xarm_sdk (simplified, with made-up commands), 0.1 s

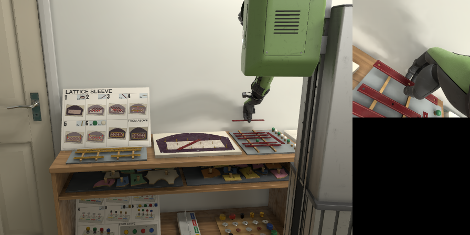R 1 -772 84, 0 -3 -100, 21 -98 3, 15, tips 15 31 125, 23 61 125, 6 61 125, -10 40 63. Base. Camera 222 863 548, 10 -96 -27, -100 -10 0
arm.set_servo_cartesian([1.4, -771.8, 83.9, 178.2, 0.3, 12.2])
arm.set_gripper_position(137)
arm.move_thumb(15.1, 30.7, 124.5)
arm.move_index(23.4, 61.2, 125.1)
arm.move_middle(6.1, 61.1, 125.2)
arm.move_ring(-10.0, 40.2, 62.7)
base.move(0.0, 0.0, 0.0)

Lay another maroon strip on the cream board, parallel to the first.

arm.set_servo_cartesian([5.3, -770.0, 83.6, 178.3, 0.3, 12.7])
arm.set_gripper_position(6)
arm.move_thumb(15.1, 34.0, 123.8)
arm.move_index(23.2, 59.9, 124.7)
arm.move_middle(6.1, 59.7, 124.7)
arm.move_ring(-10.0, 40.2, 62.6)
base.move(0.1, 0.0, 0.0)
